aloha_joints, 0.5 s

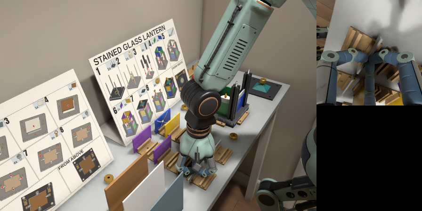R joints -38 29 115 -13 28 59, 319 276 793, 0 0 -100, 99 -17 0, 2, tips 0 -11 132, 6 5 132, -6 5 132. Torso joints 216. Base. Camera 158 774 1396, 39 -71 -58, -89 -46 -3
[-0.663, 0.513, 2.012, -0.231, 0.490, 1.030, 0.01, 0.000, -0.011, 0.132, 0.006, 0.005, 0.132, -0.006, 0.005, 0.132, 0.216, 0.000, 0.000, 0.000]

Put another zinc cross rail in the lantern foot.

[-0.665, 0.485, 2.014, -0.220, 0.515, 1.020, 0.00, 0.000, -0.005, 0.128, -0.001, 0.000, 0.127, 0.001, -0.001, 0.126, 0.216, 0.000, 0.000, 0.000]
